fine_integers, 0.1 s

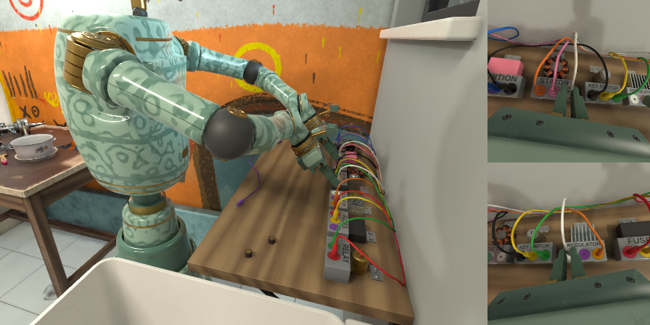R 598 -76 67, 67 -3 -74, -5 -100 0, 9. L 638 100 71, 63 -22 -74, -32 -95 0, 9. Base. Camera 415 -810 433, -9 91 -40, 100 10 0
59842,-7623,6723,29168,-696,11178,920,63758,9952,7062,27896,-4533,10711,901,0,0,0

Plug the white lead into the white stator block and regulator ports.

59886,-7516,6262,29134,-671,11170,46,63712,9946,6399,27896,-4532,10711,0,9,6,-2
